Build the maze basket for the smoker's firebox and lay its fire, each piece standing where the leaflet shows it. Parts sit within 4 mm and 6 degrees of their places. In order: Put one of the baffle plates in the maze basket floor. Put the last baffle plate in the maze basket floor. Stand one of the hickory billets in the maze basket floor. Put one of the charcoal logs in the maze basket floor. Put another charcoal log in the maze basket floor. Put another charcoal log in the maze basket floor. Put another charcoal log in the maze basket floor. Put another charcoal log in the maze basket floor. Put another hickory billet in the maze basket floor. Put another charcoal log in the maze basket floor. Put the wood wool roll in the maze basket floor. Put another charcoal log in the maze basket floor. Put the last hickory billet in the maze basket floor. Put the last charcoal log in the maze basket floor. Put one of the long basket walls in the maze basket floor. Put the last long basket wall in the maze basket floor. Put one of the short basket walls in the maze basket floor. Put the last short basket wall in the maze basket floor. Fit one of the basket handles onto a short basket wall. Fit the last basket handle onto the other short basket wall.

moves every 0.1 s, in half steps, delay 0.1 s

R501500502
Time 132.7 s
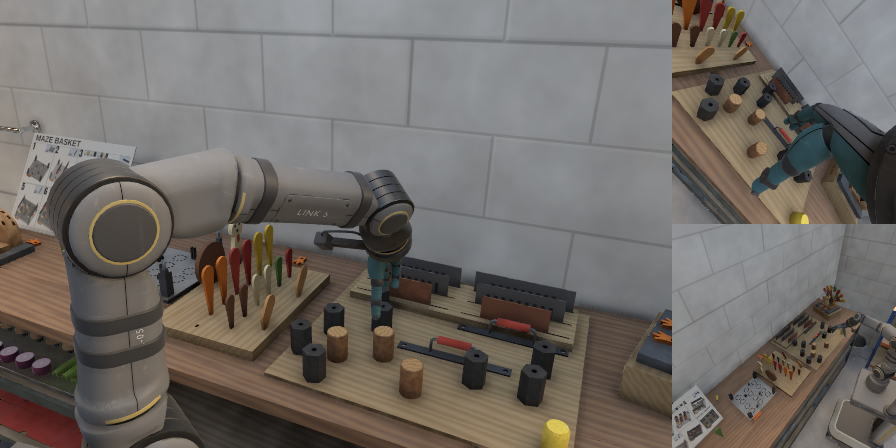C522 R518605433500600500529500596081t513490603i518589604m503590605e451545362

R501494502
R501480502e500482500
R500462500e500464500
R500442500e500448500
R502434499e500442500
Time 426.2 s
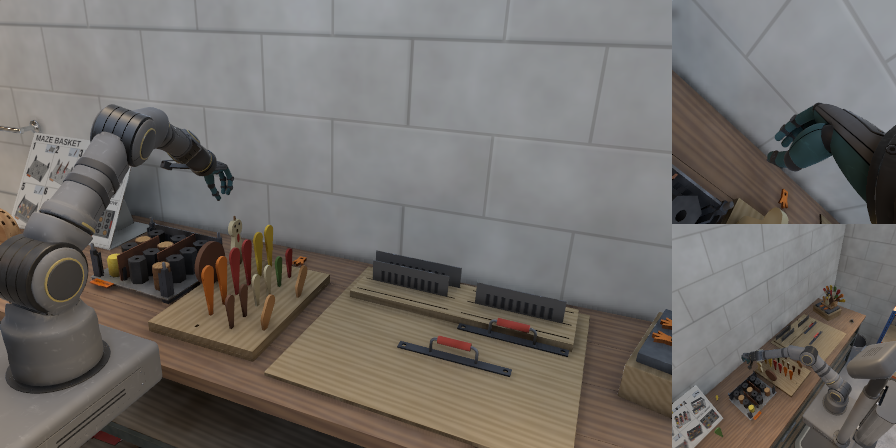C522 R431617589510597521540477589017t512524605i517554605m503554605e413555480

R647510489
R644526488503500501500e579554490
R642542488
R637556488504500500500
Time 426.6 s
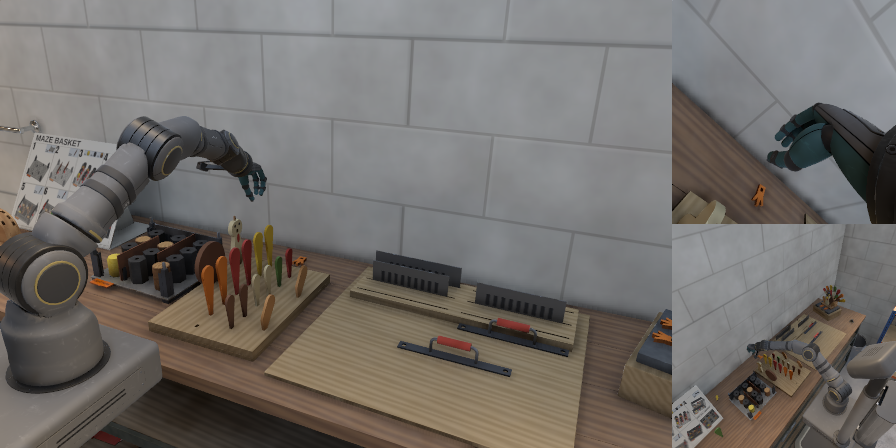C522 R450619588510597521539477589017t512524605i517554605m503554605e421560479

R626562489
R611564491
R593558493
R574550493502500499500
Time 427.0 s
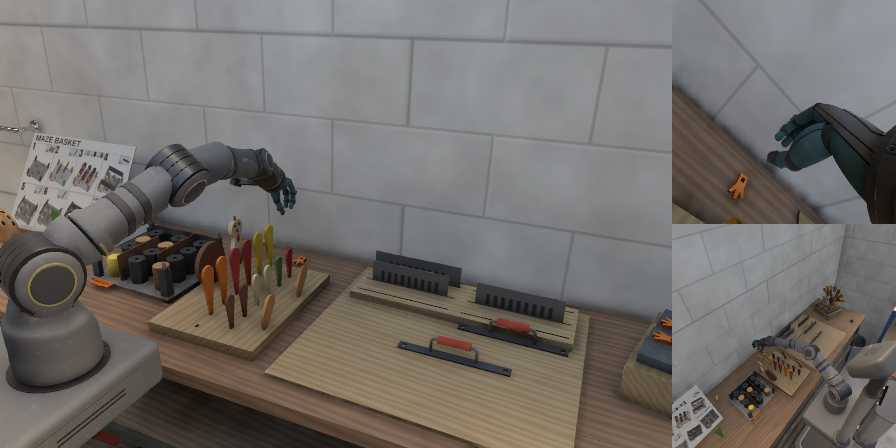C522 R471629586510597523539475589017t512524605i517554605m503554605e433575479

R551534494
hold
hold
hold
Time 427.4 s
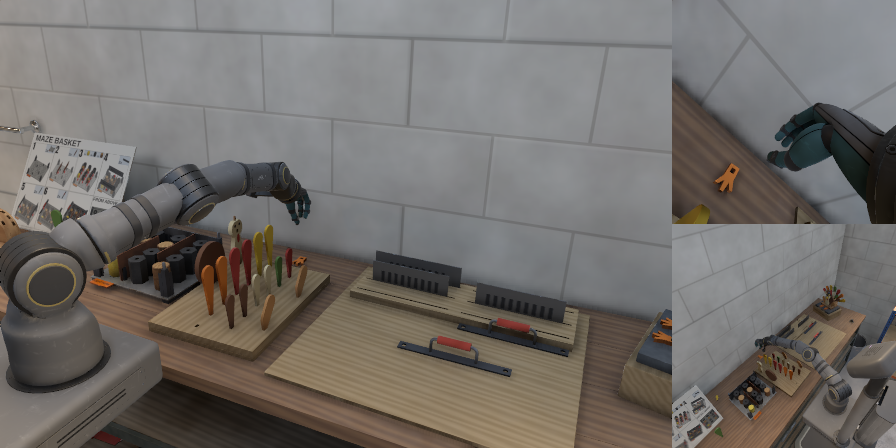C522 R477633586510597523539475589017t512524605i517554605m503554605e435581479

hold
R500500500
hold
B500494500
B500484500
B500471500
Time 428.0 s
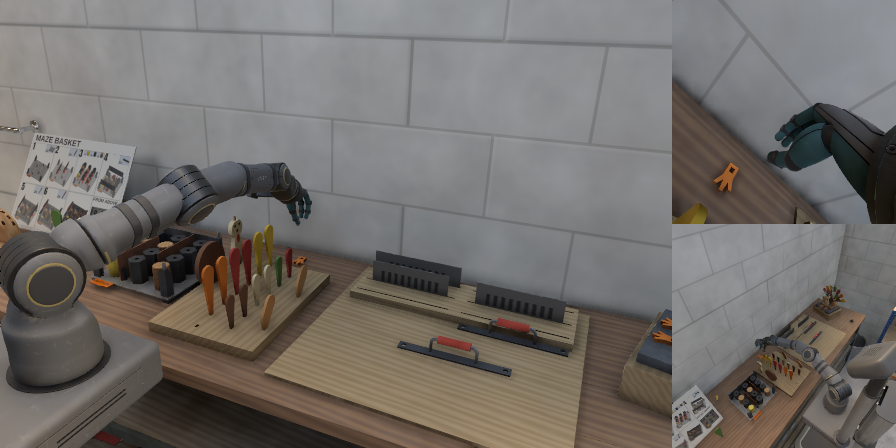C522 R479633585510597523539475588017t512524605i517554605m503554605e437581478

B500460500
B500450501
B500442501
B500435501
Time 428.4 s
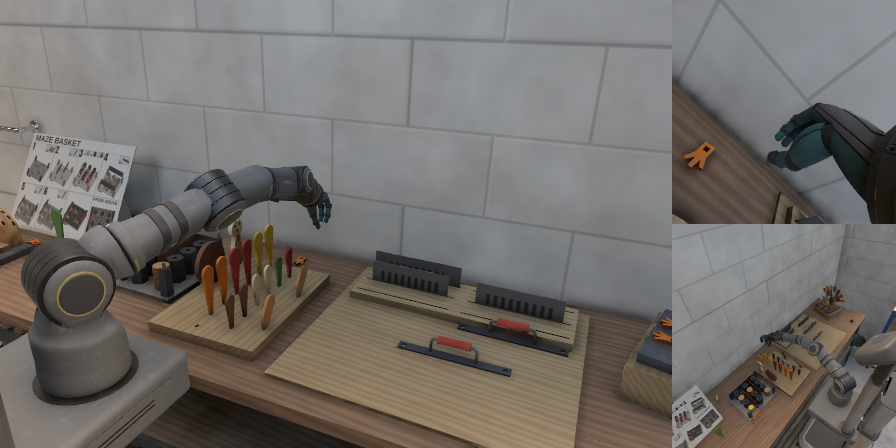C522 R496633577510597523539475589017t512524605i517554605m503554605e454581470

B499430501
B499428501
B499428500
B500431500
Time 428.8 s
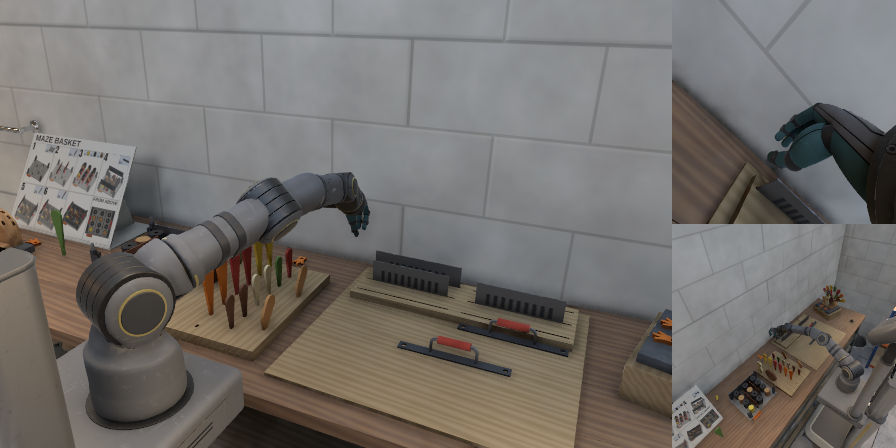C522 R521633564510597523539475589017t512524605i517554605m503554605e479581458

B500436501
B500443501
B500451500
B500461500
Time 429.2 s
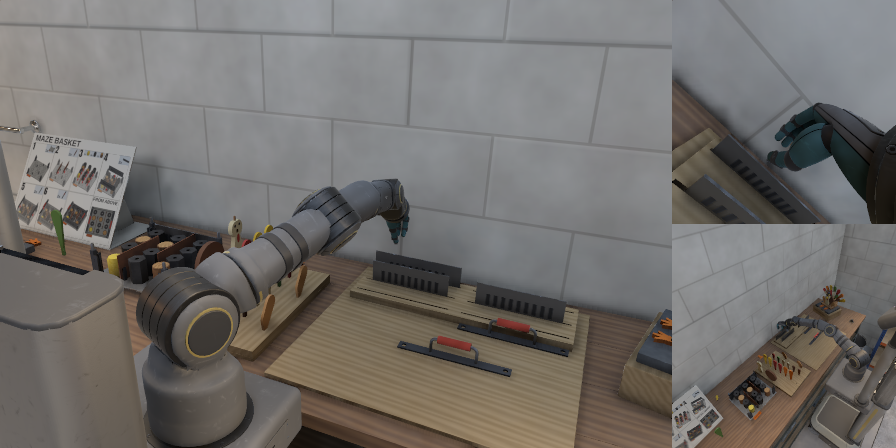C522 R542633554510597523539475589017t512524605i517554605m503554605e500581448

B500473500
B500486500
hold
hold
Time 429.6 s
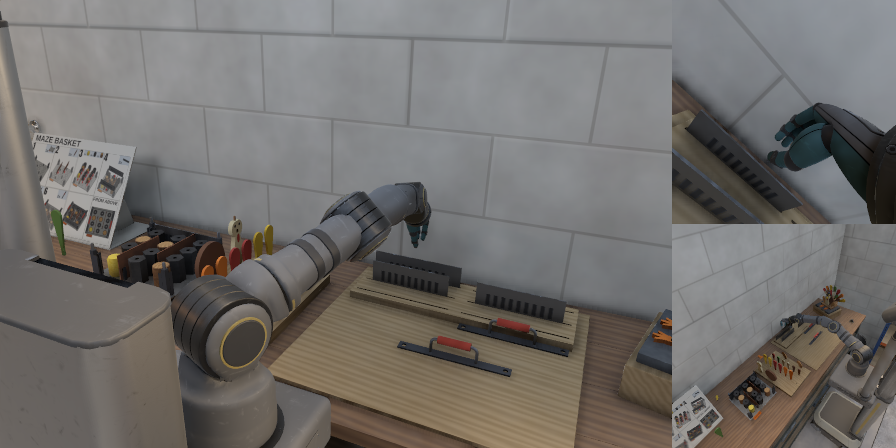C522 R549633551510597523539475589017t512524605i517554605m503554605e507581445

hold
hold
R502502499
R504520500
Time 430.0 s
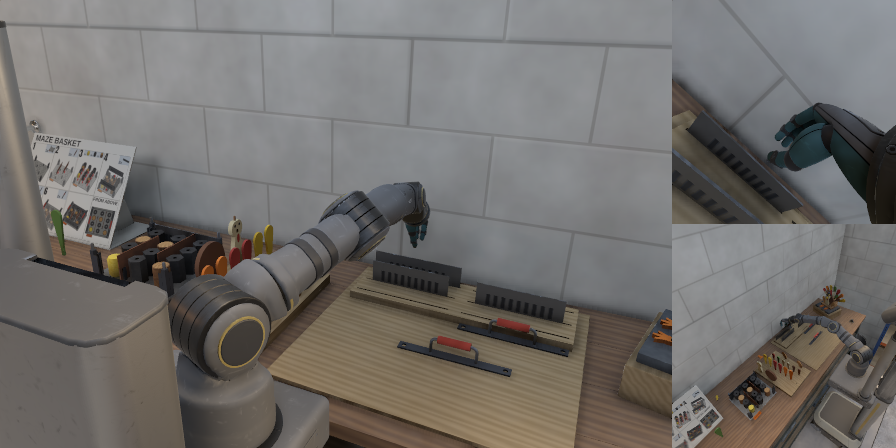C522 R549633552510597523539475589017t512524605i517554605m503554605e507581445

R509540499t500504500i500498500m500497500
R510558501t500506500i500495500m500495500
R507566500t500506500
R503562501t500506500i500495500m500495500
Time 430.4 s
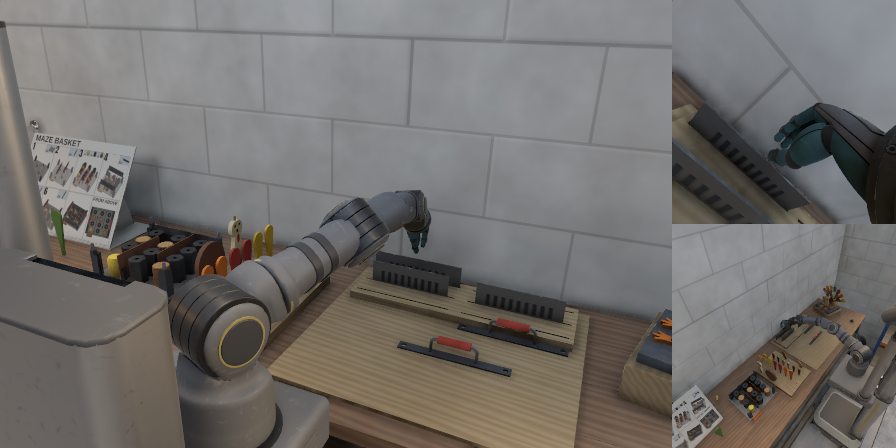C522 R550640552510597523539475589009t512529605i517550605m503550605e507586446

R502550499t500506500i500495500m500495500
R502532499t500506500i500495500m500495500
Rt500500499i500495500m500495500
Rt501504498i500497499m500499499
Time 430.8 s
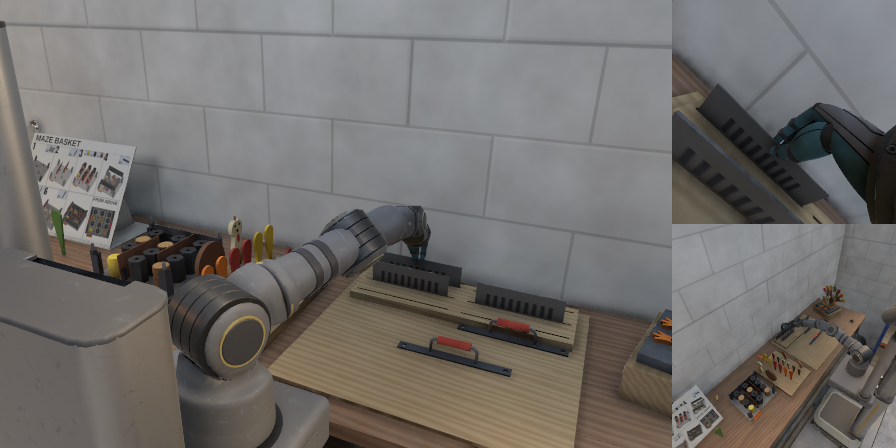C522 R550646552510597523539475589000t512533605i518546606m503546606e506589447

Rt501510496i500495497m500498498
Rt501515494i499493496m501497497
Ri499492496
Rt501513495
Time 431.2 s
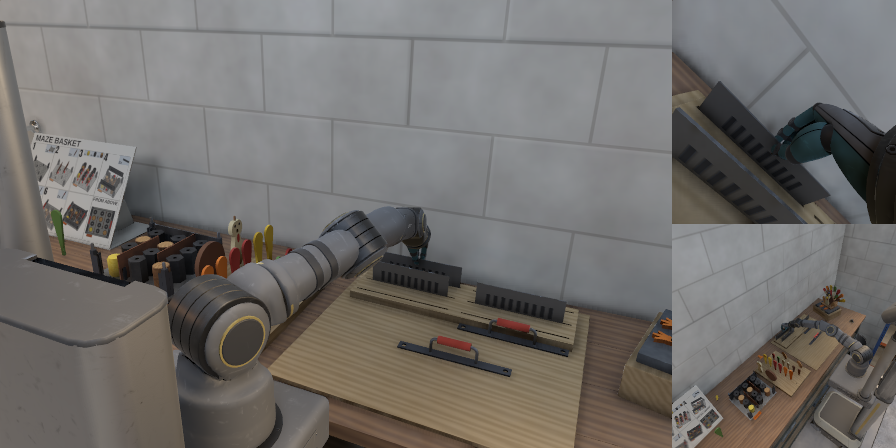C522 R550647552510597523539475589000t513535604i517546605m504546605e506590447

Rt501512496m500495498
hold
R500494500
R500490500
R500484500
R500478500
R502470499
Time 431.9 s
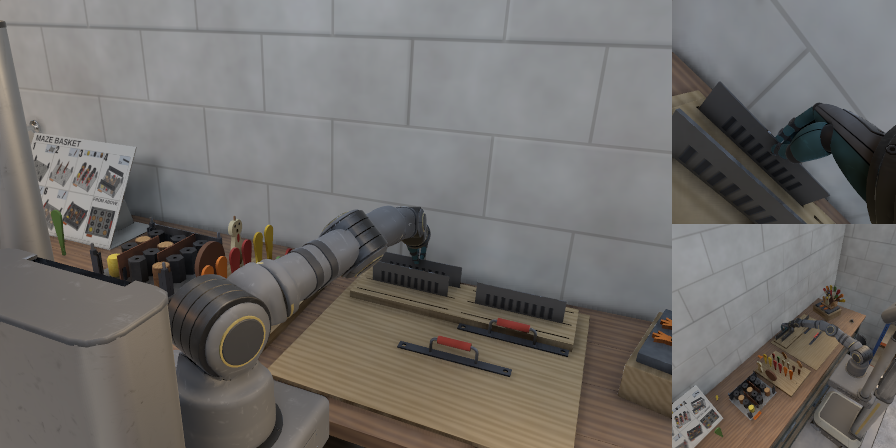C522 R550646552510597523539475589000t513535604i517546605m503546605e506589447

R502468499
R502466499
R499468498
R499472498
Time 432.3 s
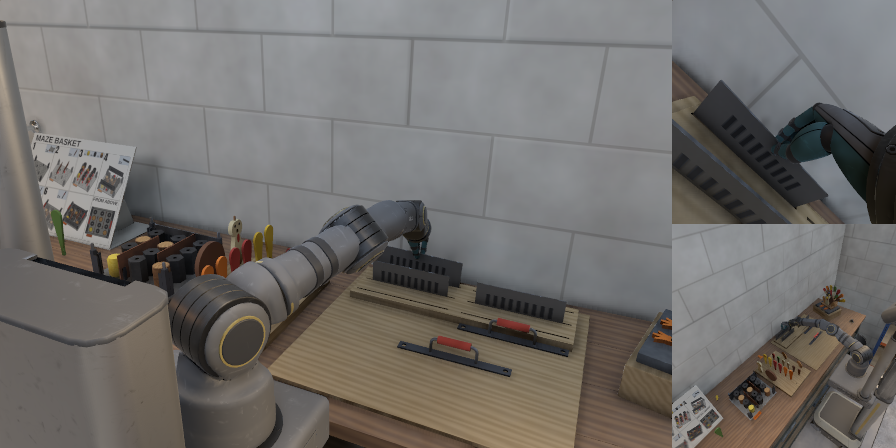C522 R550642552510597523539475589000t513535604i517546605m503546605e506586446

hold
hold
hold
hold
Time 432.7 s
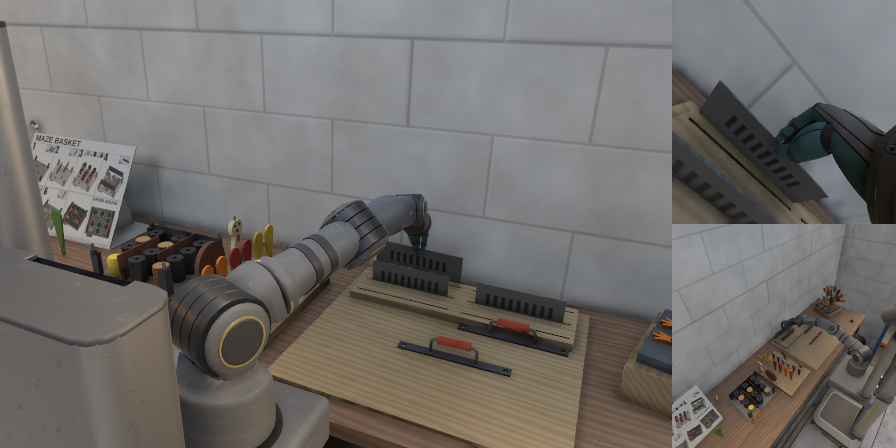C522 R550640552510597523539475589000t513535604i517546605m503546605e506585446

R500486500
R500476500
R500460500
R501446497
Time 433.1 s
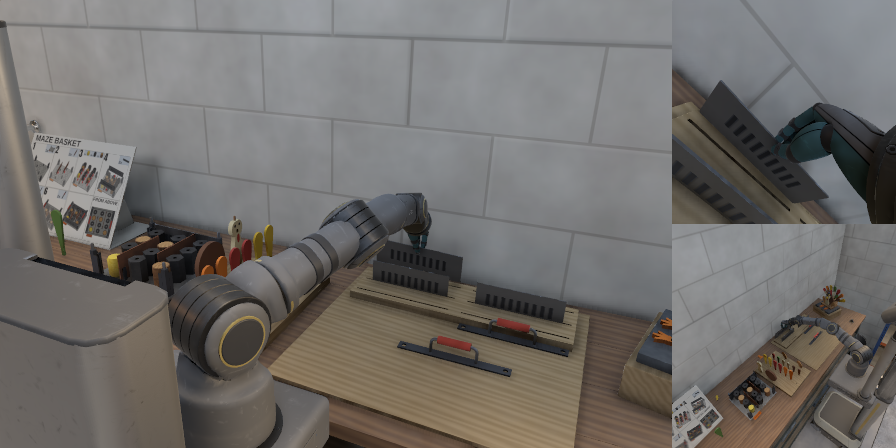C522 R550638552510597523539475589000t513535604i517546605m503546605e506584446

R501424497
R499402498
R492378498
R477366498
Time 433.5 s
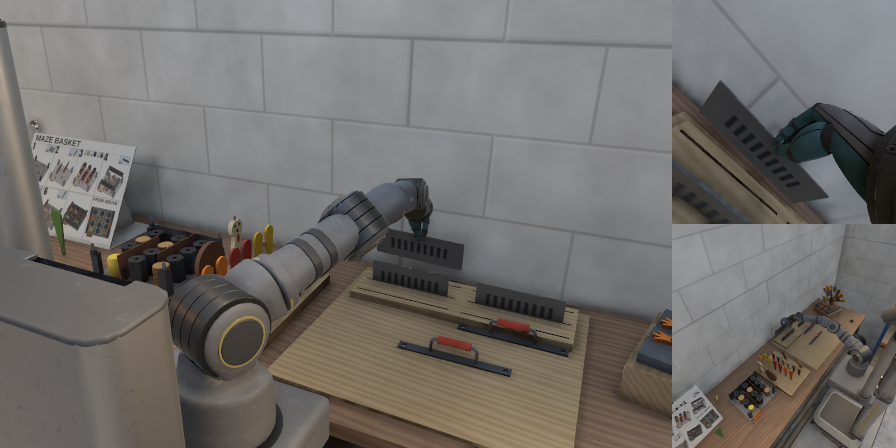C522 R550627552510597523539475589000t513535604i517546605m503546605e506579445

R444378493497500499500
R405402489496500500500e475404471
R373438484
R355468481494500502500
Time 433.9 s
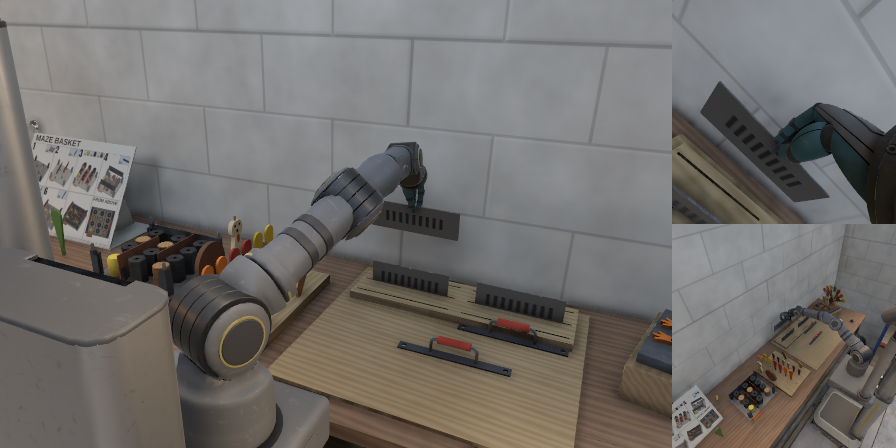C522 R541610551510597522539475589000t513535604i517546605m503546605e502565441

R348488478
R346496477494502502500
R346498477494502502500
R346498477
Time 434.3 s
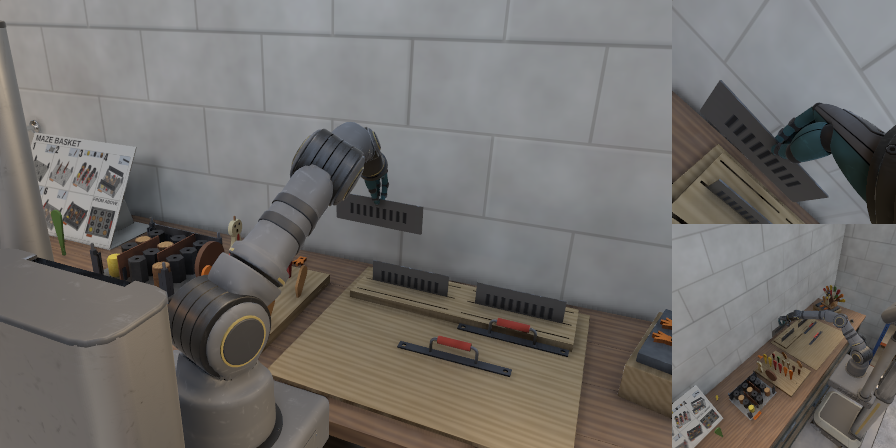C522 R521608549510597520539477589000t513535604i517546605m503546605e495555438

R344498479494500502500e431454489
R344496479494500502500e435464491
R344496479e440472495
R344496479494500502500
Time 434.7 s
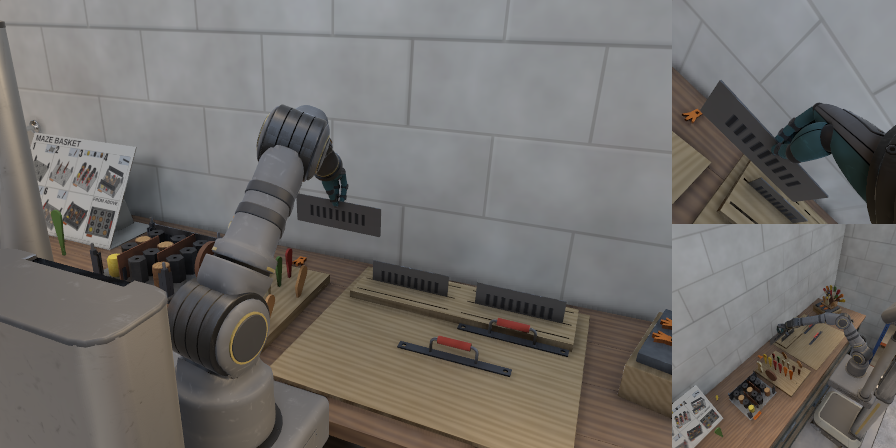C522 R495608545509598517540480590000t513535604i517546605m503546605e482545437

R345498480
R345498480494500502500
R345498480
R345496480496502500500
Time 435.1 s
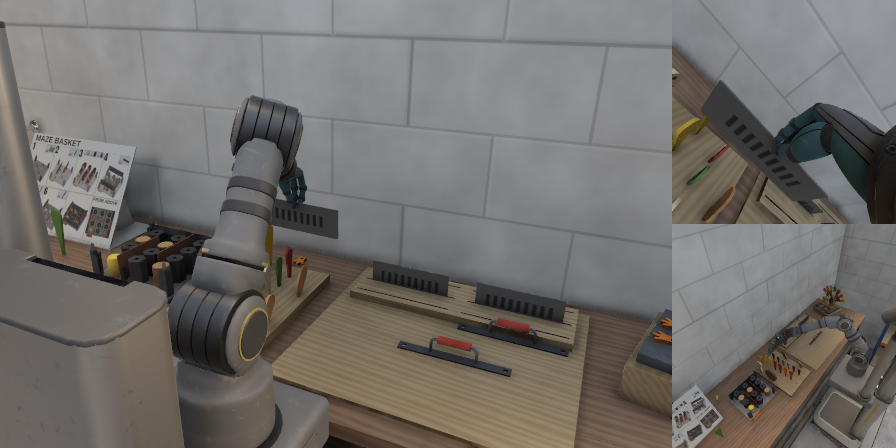C522 R471608543509599515540483590000t513535604i517546605m503546605e473543437

R345496480496502500500
R345496480496502500500
R344498479494500502500
R344496479
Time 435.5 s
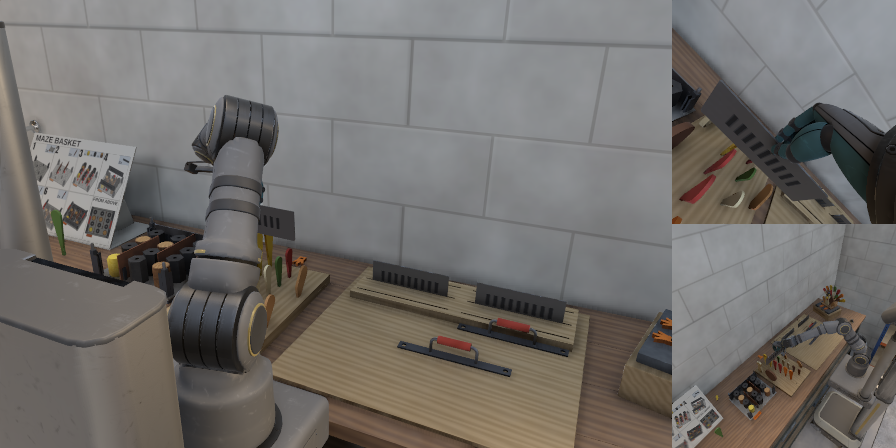C522 R450608540509599513541485590000t513535604i517546605m503546605e466544439

R344498479494500502500
R345498480
R353498482494500502500e432546534
R363498483e431550530
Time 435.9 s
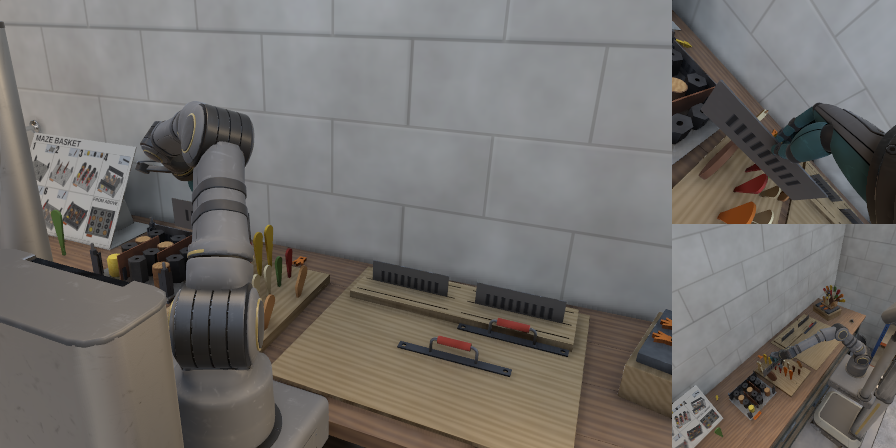C522 R423608537508599510541488590000t513535604i517546605m503546605e454550444

R385496483497500502500
R406498486497500502500
R439498489
hold
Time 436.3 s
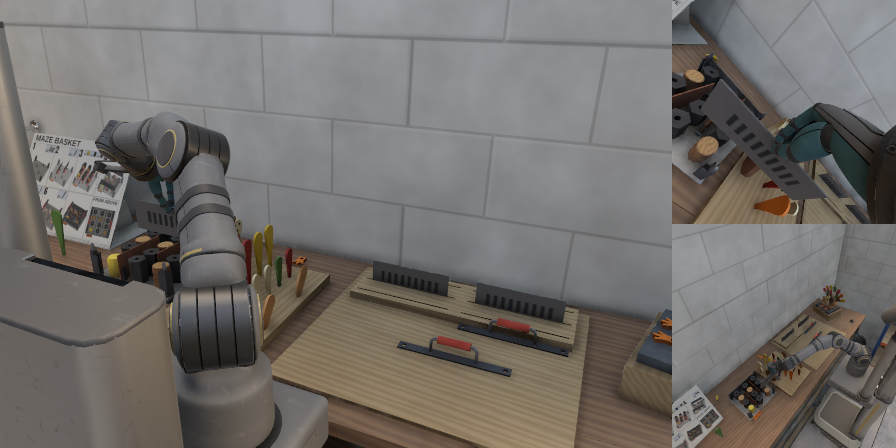C522 R405608535508599507541490591000t513535604i517546605m503546605e445557448

Rt500512495m500495497
hold
hold
B500501500
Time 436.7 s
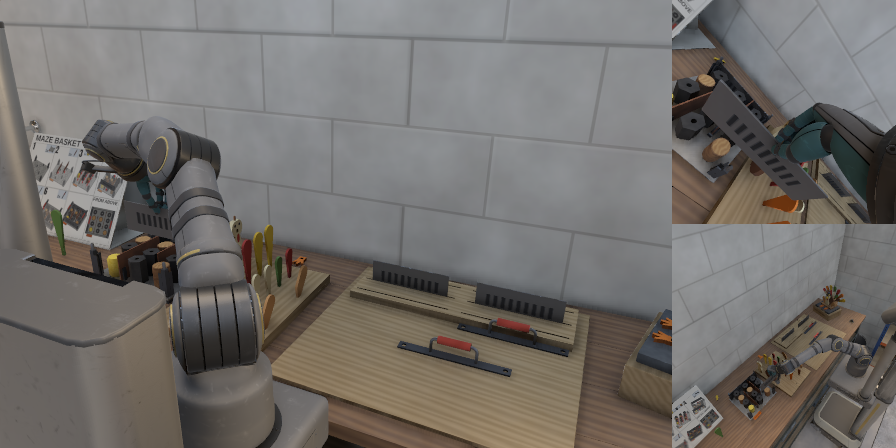C522 R403608534508599507541491591000t512535604i517546605m503545605e444557448

B500509501
B500524501
B500541502
B500552503
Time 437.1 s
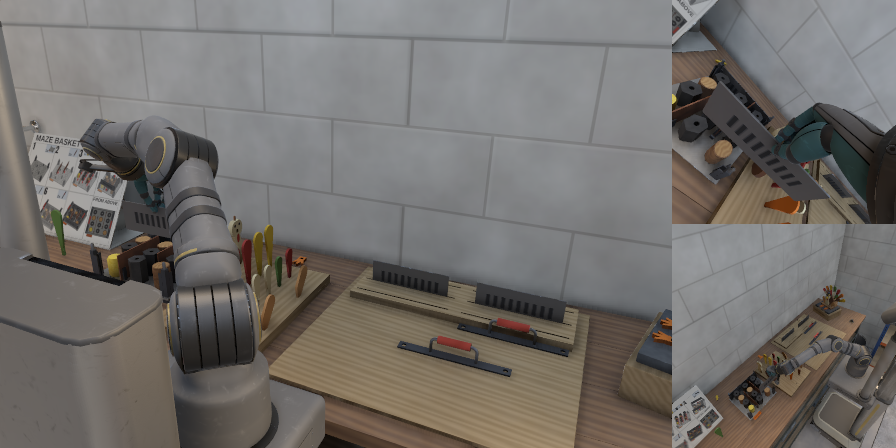C522 R400607535507600507541491591000t512535604i517546605m503545605e440557449

R497498502 B500554503
B501548503
B501535502
B500518501
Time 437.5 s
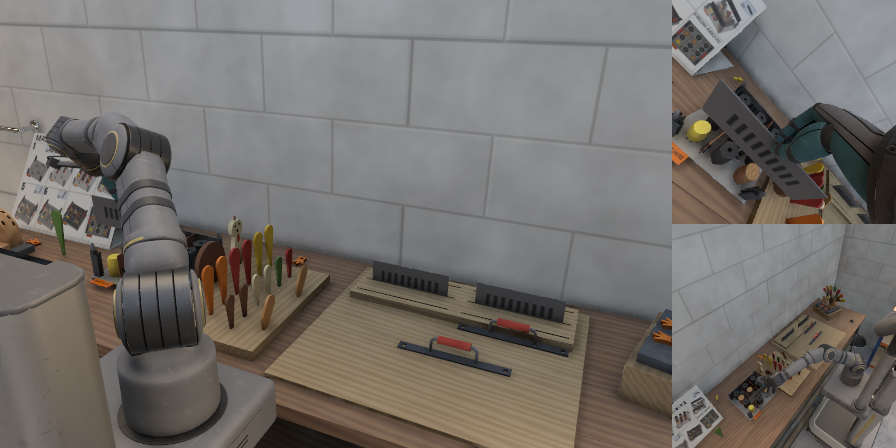C522 R377608545508599507540491591000t512535604i517546605m503545605e419557459

hold
hold
hold
hold
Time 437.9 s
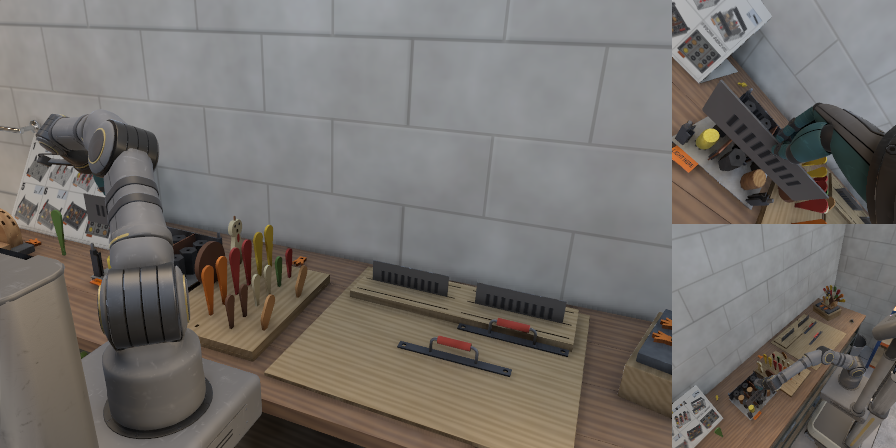C522 R376607546507599507540491591000t512535604i517546605m503545605e417557460

hold
hold
R504522500
R508548502502500499500
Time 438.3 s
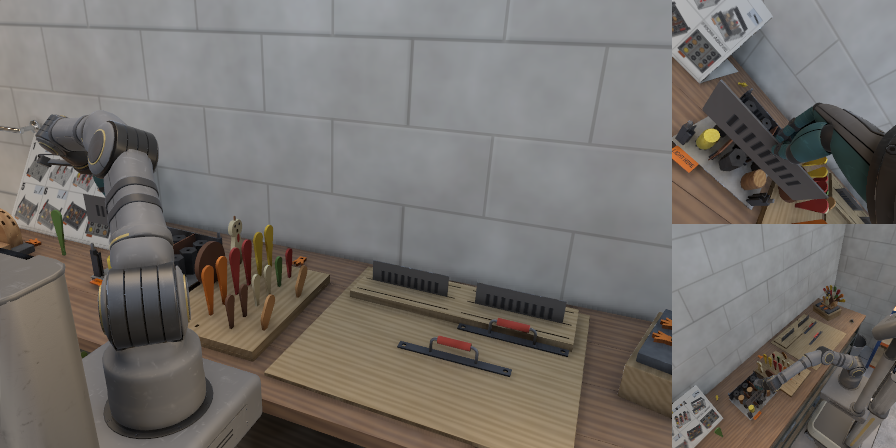C522 R375608546507599507540491591000t512535604i517546605m503545605e417557460

R508570502
R506574501503500498500
R504554500
hold
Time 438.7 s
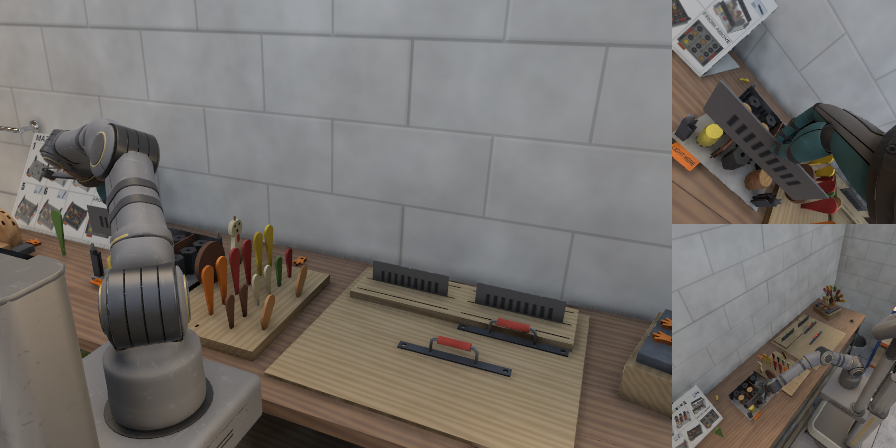C522 R376618546508599508540490591000t512535604i517546605m503545605e417559461

hold
hold
R502498499
hold
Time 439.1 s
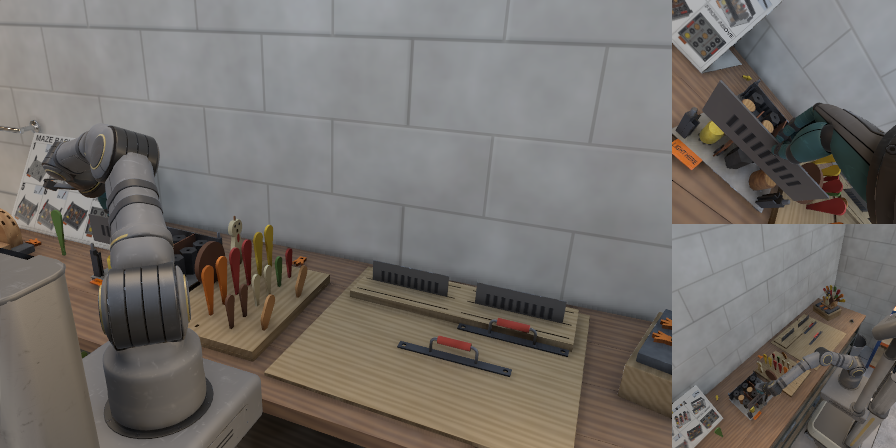C522 R376620546508599508540489591000t512535604i517546605m503545605e417559461

R502498499
R500508500497498499500
R501520502494498499500
R501534502
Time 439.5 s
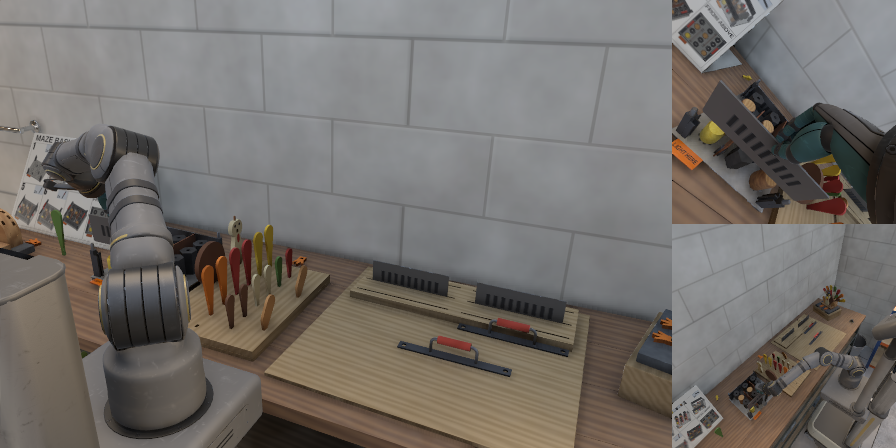C522 R376621546509599508539489591000t512535604i517546605m503545605e417560462

R501540502
R499534503
R498526501
R503516501502500503500
